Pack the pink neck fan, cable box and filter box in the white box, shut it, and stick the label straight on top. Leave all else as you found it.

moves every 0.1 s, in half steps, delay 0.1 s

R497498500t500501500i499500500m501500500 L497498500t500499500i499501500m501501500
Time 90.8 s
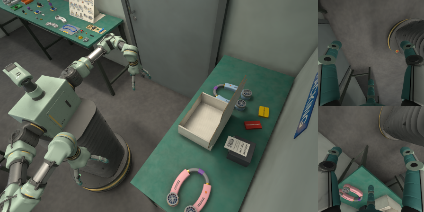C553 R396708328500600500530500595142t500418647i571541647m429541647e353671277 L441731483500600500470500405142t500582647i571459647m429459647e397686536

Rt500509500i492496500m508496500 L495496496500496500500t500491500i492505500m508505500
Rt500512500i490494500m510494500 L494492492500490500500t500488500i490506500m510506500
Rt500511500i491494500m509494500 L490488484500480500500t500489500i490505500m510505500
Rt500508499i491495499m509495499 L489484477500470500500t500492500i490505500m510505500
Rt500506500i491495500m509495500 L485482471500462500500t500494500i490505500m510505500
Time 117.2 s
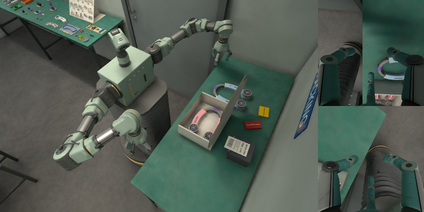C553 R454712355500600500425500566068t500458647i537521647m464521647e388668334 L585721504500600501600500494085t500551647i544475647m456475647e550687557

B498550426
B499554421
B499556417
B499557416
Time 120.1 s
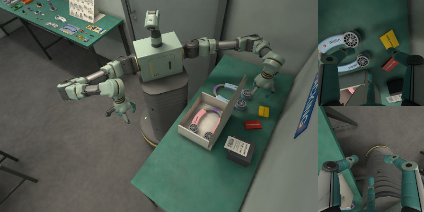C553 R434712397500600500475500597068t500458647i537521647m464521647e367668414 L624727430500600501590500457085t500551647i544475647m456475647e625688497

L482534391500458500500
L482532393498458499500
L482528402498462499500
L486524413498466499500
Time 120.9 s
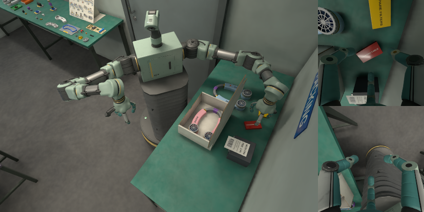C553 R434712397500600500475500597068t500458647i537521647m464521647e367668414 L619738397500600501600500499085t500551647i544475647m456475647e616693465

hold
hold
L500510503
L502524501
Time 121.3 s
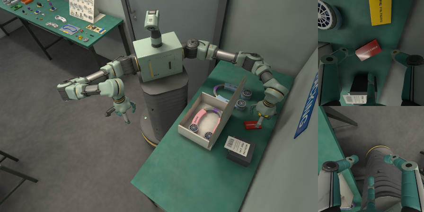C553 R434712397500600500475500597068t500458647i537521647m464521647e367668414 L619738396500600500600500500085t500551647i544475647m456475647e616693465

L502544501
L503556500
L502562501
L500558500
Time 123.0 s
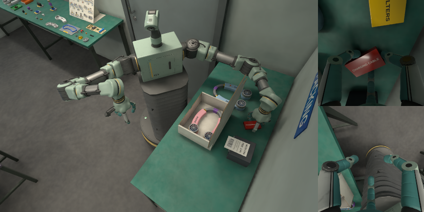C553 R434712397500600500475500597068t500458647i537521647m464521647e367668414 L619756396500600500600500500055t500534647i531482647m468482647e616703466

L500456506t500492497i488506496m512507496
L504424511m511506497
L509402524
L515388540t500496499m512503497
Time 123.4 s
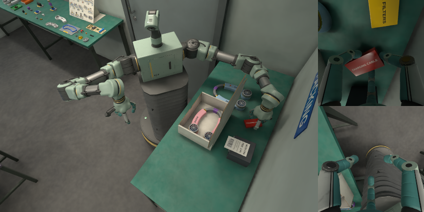C553 R434712397500600500475500597068t500458647i537521647m464521647e367668414 L620746397500600500600500500049t500530645i530485646m469485646e617698467

L521386555i488503497
L527390569t500498500
L531394577e518436558
L532400584m513502497e516432570
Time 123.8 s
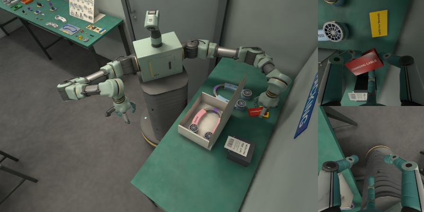C553 R434712397500600500475500597068t500458647i537521647m464521647e367668414 L624729406500600500600500500049t500529645i530485646m469485646e620689473

L533404587i488502497e513432567
L531410583e507436568
L527418572e502442555
L522434557m513502496e498452541
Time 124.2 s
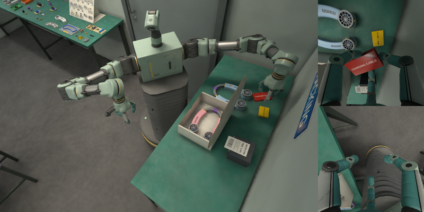C553 R434712397500600500475500597068t500458647i537521647m464521647e367668414 L630712422500600500600500500049t500529645i530485646m470484646e622676488

L514450542t500499499i488501497e498464527
L507468525e497476516
L502484513500500500500t500499500m513501497
hold
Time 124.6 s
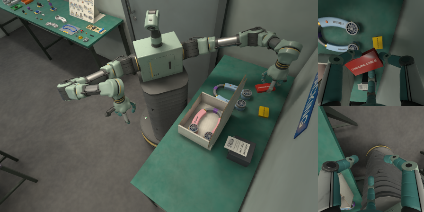C553 R434712397500600500475500597068t500458647i537521647m464521647e367668414 L632705427500600500600500500049t500529645i530484646m470484646e622671492

Li487501497
hold
B500500501
Lt500500499 B502498508
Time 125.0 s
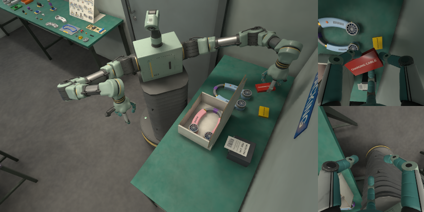C553 R434712397500600500475500597068t500458647i537521647m464521647e367668414 L632705427500600500600500500049t500529645i530484646m470484646e622671493

Lm513501497 B505493521
B510488538
Lt500497499i489505497m510505497 B514484553
B517481565
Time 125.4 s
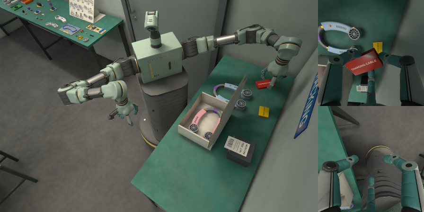C553 R439712392500600500468500595068t500458647i537521647m464521647e370668406 L635705435500600500600500507050t500530645i530484646m470484646e621671498

B519479573
Lm511503497 B520478577
Li490503497 B521478578
B520478575
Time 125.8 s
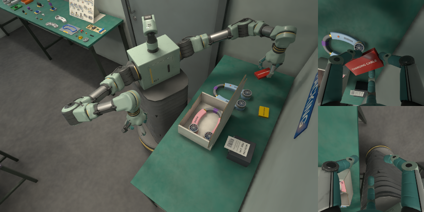C553 R458712374500600500447500585068t500458647i537521647m464521647e390668370 L639705461500600500595500530049t500529645i530485646m469485646e610671521

Li489503497m511502497 B518480568
B514483557
B511487543
B507492528
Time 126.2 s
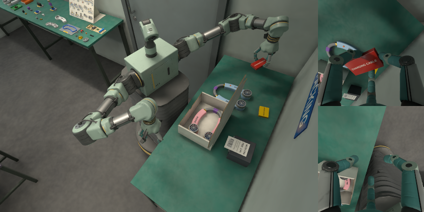C553 R474712364500600500434500575068t500458647i537521647m464521647e407668349 L638705480500600500589500545049t500529645i530485646m469485646e600671535

hold
hold
hold
hold
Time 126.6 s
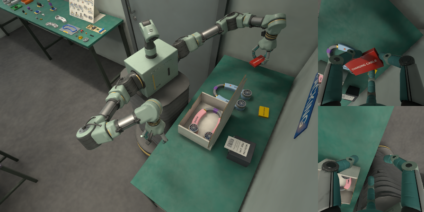C553 R477712364500600500433500574068t500458647i537521647m464521647e410668347 L638705483500600500588500547049t500529645i530485646m469485646e598671536

hold
L494498498
L480500490
L461502481500498500500i489502497m511502497
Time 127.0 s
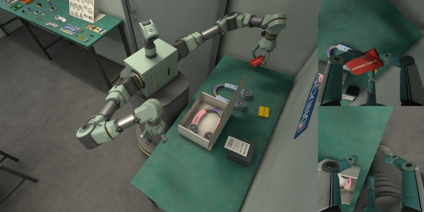C553 R477712364500600500433500574068t500458647i537521647m464521647e410668347 L638705483500600500588500547049t500529645i530485646m469485646e599671536

L434506466500494500500
L412510455500492500500
L394512445500490500500
L386514439500488500500m512501497
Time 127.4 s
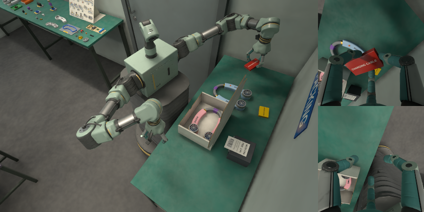C553 R477712364500600500433500574068t500458647i537521647m464521647e410668347 L625708475501600500586499550049t500529645i530485646m469485646e599673536

L384516435499486502500
L382518434499484502500
L385518434499482502500m511502497
L385518431500480503500i488503497
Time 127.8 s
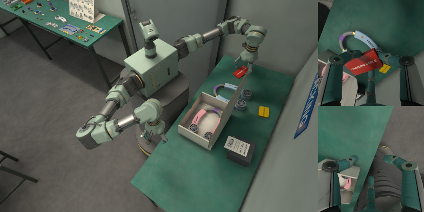C553 R477712364500600500433500574068t500458647i537521647m464521647e410668347 L608710466501600500582499557049t500529645i530484646m470484646e601675533

L390520428500480503500
L392522423500480503500i488502497
L396522419500480500500
L399522414500480500500
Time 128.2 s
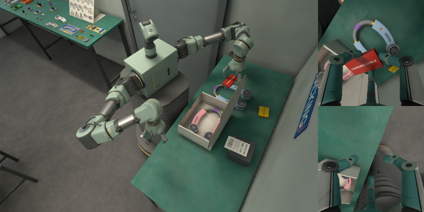C553 R477712364500600500433500574068t500458647i537521647m464521647e410668347 L589714453500600501575500566049t500529645i530484646m470484646e604677519

L403524410499480502500
L409524407499482502500
L413524402499484502500
L418524399500486500500
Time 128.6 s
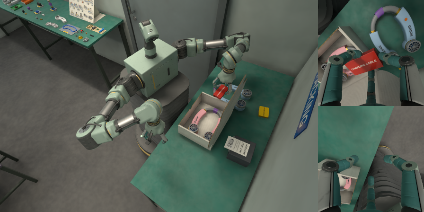C553 R477712364500600500433500574068t500458647i537521647m464521647e410668347 L573719437500600501567499574049t500529644i530484646m470484646e606681498

L422526397499486502500
L427526396499488502500
L434524399499490502500t500498500
L443520407500492500500
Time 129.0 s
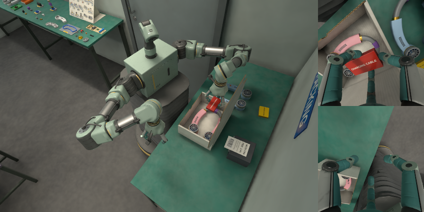C553 R476712363500600500433500574068t500458647i537521647m464521647e410668347 L558724417499600501561500579049t500529645i530484646m470484646e599685470

L458516426
L470510447498496499500
L484504473497498500500
L492500491i487502497
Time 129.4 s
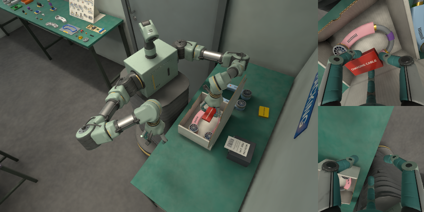C553 R476712363500600500433500574068t500458647i537521647m464521647e410668347 L552727406500600501558499581049t500529645i530484646m470484646e593686458

hold
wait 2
Lm512503497
hold
hold
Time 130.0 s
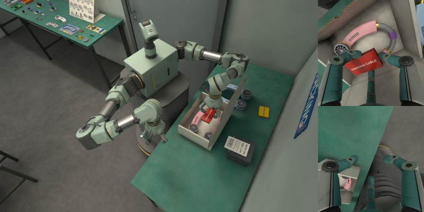C553 R476712363500600500433500574068t500458647i537521647m464521647e410668347 L552727405499600501559500581049t500529645i530484646m470484646e593687458

L502498504m512502497
hold
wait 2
L502514507
L503536508500498500500
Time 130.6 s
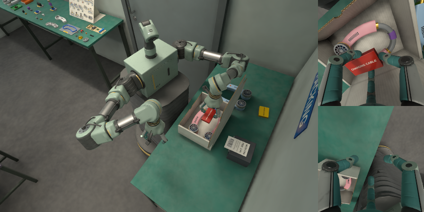C553 R476712363500600500433500574068t500458647i537521647m464521647e410668347 L552727405499600501559500581049t500529645i530484646m470484646e594687459

L505564512500496500500
L504582511500494500500
L504590511
L502588507
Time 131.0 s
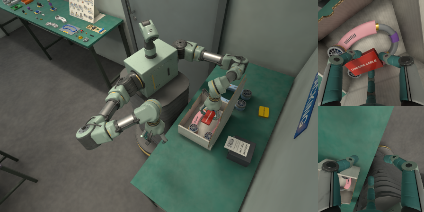C553 R476712363500600500433500574068t500458647i537521647m464521647e410668347 L553738407499600501557500582049t500529645i530484646m470484646e595697461

L502576504
L500562503
L499548502
L500536503
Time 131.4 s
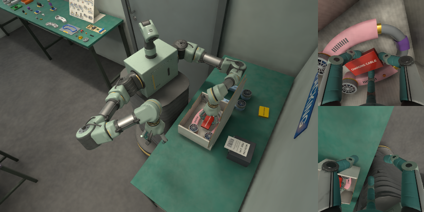C553 R476712363500600500433500574068t500458647i537521647m464521647e410668347 L553751407499600501556500583049t500529645i530484646m470484646e594705462

L500522503
L500508503i488502497
hold
Lm511502497
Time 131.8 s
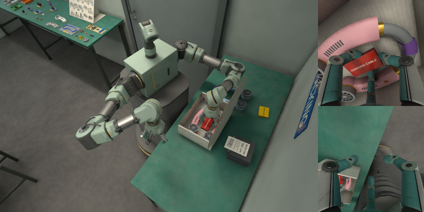C553 R476712364500600500433500574068t500458647i537521647m464521647e410668347 L553754407499600500556500583049t500529645i530484646m470483646e594707463

hold
Li491502498m508501498
Lt500499500i497501500m503500500
L500502503t500501500i501500500m499500500
L500500503t500502500i502499500m498499500
L500498503t500504500i503498500m497498500
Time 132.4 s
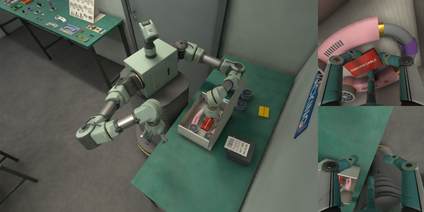C553 R476712363500600500433500574068t500458647i537521647m464521647e410668347 L553754407499600500556501583050t500529645i530483647m469483646e594707463

L499488504t500505500i504497500m495497500
L499476504t500510501i509495500m491495500
L500452503t500509501i510494500m489494500
L500428503t500507501i506496500m493496500
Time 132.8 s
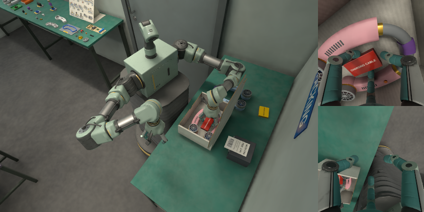C553 R476712363500600500433500574068t500458647i537521647m464521647e410668347 L553753407499600501556500583059t500535645i533481647m466481646e594706462

L499400502t500504501i501499500m500499500
L499382507i498501500m503501500
L502378528497498500500t500501500
L505384555492496501500
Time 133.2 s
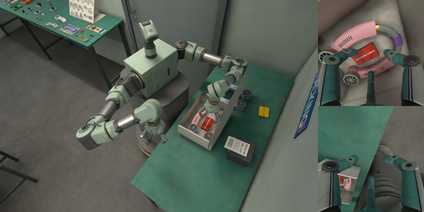C553 R476712363500600500433500574068t500458647i537521647m464521647e410668347 L553739407499600501556500583072t500543647i539478647m461477647e595696461

L513400586489494501500
L522414605486492501500
L537428615486492501500
L550438616486490501500
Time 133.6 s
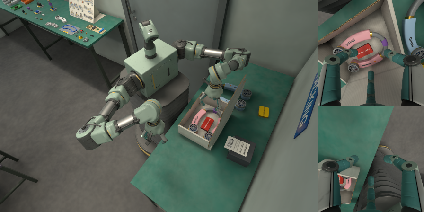C553 R476712363500600500433500574068t500458647i537521647m464521647e410668347 L554721418499600495554505584070t500543646i537478647m463478647e599685470

L565450613486490501500
L578460608489490501500e525504650
L591472599489490501500e514510656
L602484590492488501500e503512654
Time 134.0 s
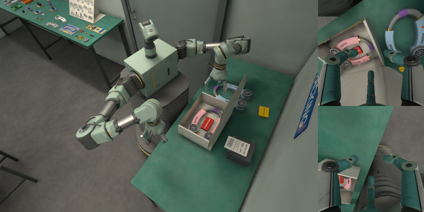C553 R476712364500600500433500574068t500458647i537521647m464521647e410668347 L567711439500599485548514587070t500543646i537478647m463478647e606684501

L611498576494488500500e494512649
L620508563497488500500
L623520544500490500500
L628528527500492500500
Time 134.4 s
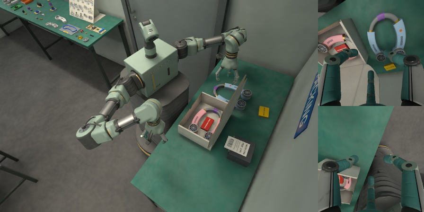C553 R477712364500600500433500574068t500458647i537521647m464521647e410668347 L586711452500598481542517589070t500543646i537478647m463478647e604686524

L626540505503492500500
L625546485504494498500
L618550465507494498500
L611552449510496498500
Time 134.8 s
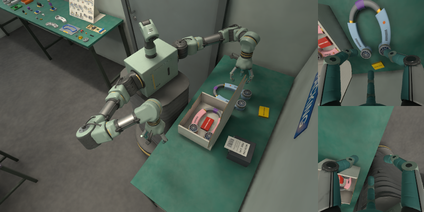C553 R477712364500600500433500574068t500458647i537521647m464521647e410668347 L608718453500598483538516591070t500543646i537478647m463478647e604688526

L602554432511496499500
L593556419513498498500
L583556405513500498500
L574554397513500498500
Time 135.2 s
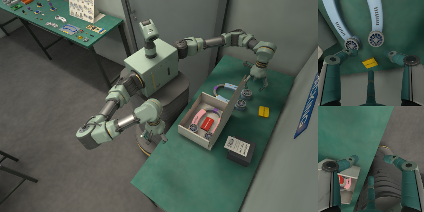C553 R477712364500600500433500574068t500458647i537521647m464521647e410668347 L626728442500599489536510593070t500543646i537478647m463478647e606689510

L561548397513500498500
L549542402513502498500
L534530418510502498500
L523520438507502498500
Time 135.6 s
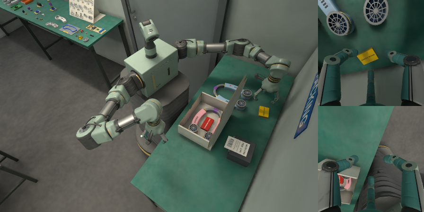C553 R477712364500600500433500574068t500458647i537521647m464521647e410668347 L636736428499600497537503593070t500543646i537478647m463478647e605689492

L510510464
L502502483501500498500
hold
L497498500
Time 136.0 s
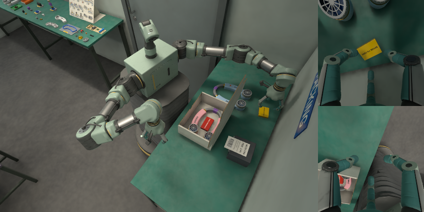C553 R476712364500600500433500574068t500458647i537521647m464521647e410668347 L640739420500600500538500593070t500543646i537478647m463478647e603689479

hold
L497500500t500504500i504498500m496498500
L497512500t500511500i510495500m491495500
L498526499i509495500m491495500
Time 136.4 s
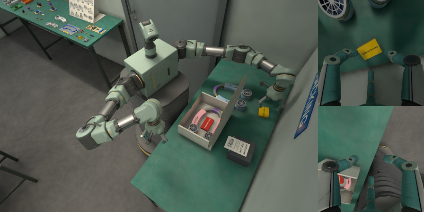C553 R477712364500600500433500574068t500458647i537521647m464521647e410668347 L640739419500600500537500593071t500544646i538478647m462478647e603689479

L500542500
L500548500
L499554502
L499554502
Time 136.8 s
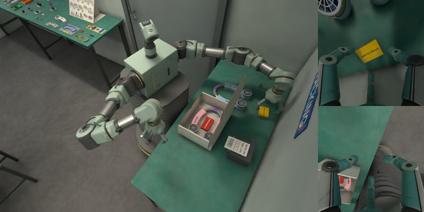C553 R477712364500600500433500574068t500458647i537521647m464521647e410668347 L640746419500600500537500593091t500553646i546474647m454473647e602694479

L499548502
L499540502
L499524502
L497510503
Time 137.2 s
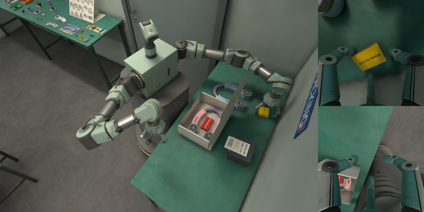C553 R477712364500600500433500574068t500458647i537521647m464521647e410668347 L640754419500600500537500593091t500554646i546473647m454473647e602698479

hold
hold
hold
hold
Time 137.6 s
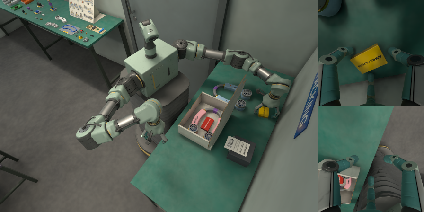C553 R477712364500600500433500574068t500458647i537521647m464521647e410668347 L640756419500600500537500593091t500554646i546473647m454473647e602699479

hold
hold
L496496502
hold
hold
L499498502
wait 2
L499498502500502500500t500491500i493504500m507504500
Lt500488500i490506500m510506500
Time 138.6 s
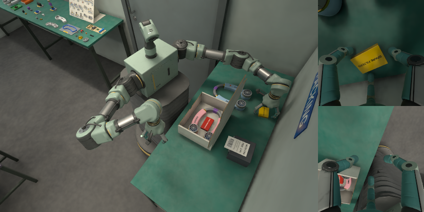C553 R477712364500600500433500574068t500458647i537521647m464521647e410668347 L640756419500600500537500593091t500553646i546474647m454473647e602699479

Lt500488500i490506500m510506500
L497496503t500488500i489506500m510506500
Lt500499500i498501500m501501500
Lt500495499i493503499m506504499
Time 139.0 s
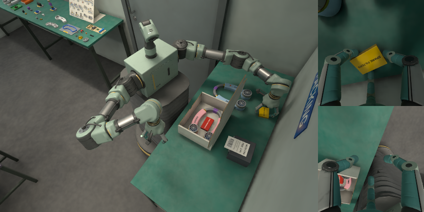C553 R477712364500600500433500574068t500458647i537521647m464521647e410668347 L640756419500600500538500592063t500538647i535480647m465480647e602699479

Lt500493498i490505497m510506497
Lt500491498i488507497m512507497
hold
Li488505497m511503498
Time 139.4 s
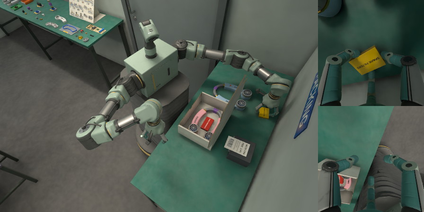C553 R477712364500600500433500574068t500458647i537521647m464521647e410668347 L640756419500600500538500592056t500533645i533483646m467484646e602699479

Li488503497
L499496502t500498500m512501498
L499486502i488502497
L497468503
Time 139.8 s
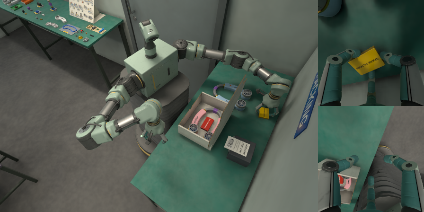C553 R477712364500600500433500574068t500458647i537521647m464521647e410668347 L640755419500600500538500592055t500532645i533484646m467483646e602699479

L495444512500504500500i487501497
L491422529500510500500
L486408549500520500500m513501497
L480404568500530500500i488501498
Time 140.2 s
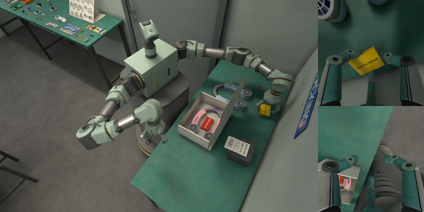C553 R477712363500600500433500574068t500458647i537521647m464521647e410668347 L639744422500600500543500590055t500532645i532483646m467483646e604692484

L478406582500536500500t500499500
L478412592500540500500
L479424596500538500500i487502497
L481438595500536500500t500500499
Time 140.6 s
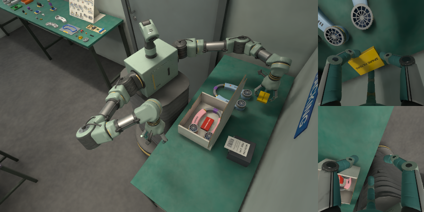C553 R477712364500600500433500574068t500458647i537521647m464521647e410668347 L635729437501600500562500579055t500531646i533482646m467482646e606683500

L483452583502530501500i487501497
L487464566502524501500
L493476542502516501500t500498499i490505497m510505497
L496488523
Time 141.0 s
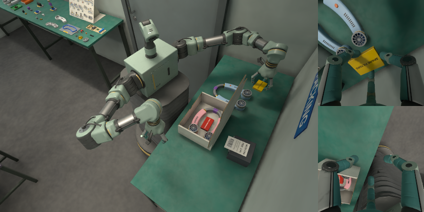C553 R477712364500600500433500574068t500458647i537521647m464521647e410668347 L633723448500600500572500569055t500532645i533482646m467482646e606680511

Lt500498500i490504497
Lm510502498
Li490502498
hold
